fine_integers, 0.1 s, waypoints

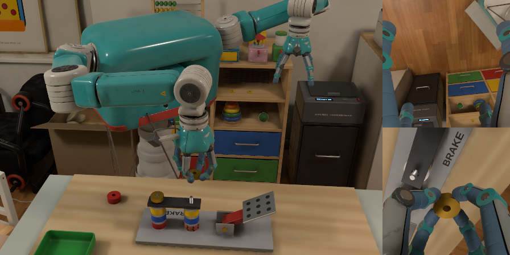R 572 -176 135, 0 0 -100, -56 83 0, 24, tips 0 -17 123, 18 0 123, 0 20 123, -19 0 123. L 353 322 182, 0 0 -100, 0 -100 0, 126, tips 0 73 123, 73 0 123, 0 -73 123, -73 0 123. Camera 1215 -562 684, -75 44 -50, 52 86 -2
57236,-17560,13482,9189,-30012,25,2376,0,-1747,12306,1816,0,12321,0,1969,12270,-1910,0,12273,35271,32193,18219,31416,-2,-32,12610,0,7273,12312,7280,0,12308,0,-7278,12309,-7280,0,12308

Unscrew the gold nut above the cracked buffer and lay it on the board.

52941,-14127,9479,5577,-30898,29,948,0,-333,11591,-178,200,11321,-200,279,11473,-306,200,11464,35261,32203,18217,31415,160,-36,12610,0,7273,12311,7281,0,12308,0,-7278,12309,-7279,0,12308
